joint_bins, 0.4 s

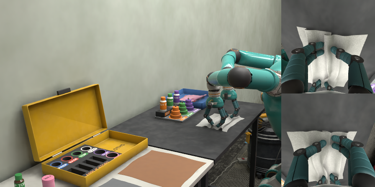R joints 133 16 -84 98 -76 78 108, 311 153 15, -8 0 -100, -100 0 8, 12, tips 0 -13 141, 12 16 144, -12 17 144. L joints 142 112 -117 141 -82 79 54, 323 326 15, -6 0 -100, 100 0 -6, 16, tips 0 15 141, 12 -19 144, -12 -18 144. Torso joints 353. Base. Camera -274 1893 597, 54 -81 -24, -83 -55 -3

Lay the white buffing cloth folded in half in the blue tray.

128 128 127 126 126 128 126 30 128 117 135 128 135 133 128 136 133 127 125 128 124 128 126 127 9 128 131 132 128 127 130 128 127 130 128 128 128 128
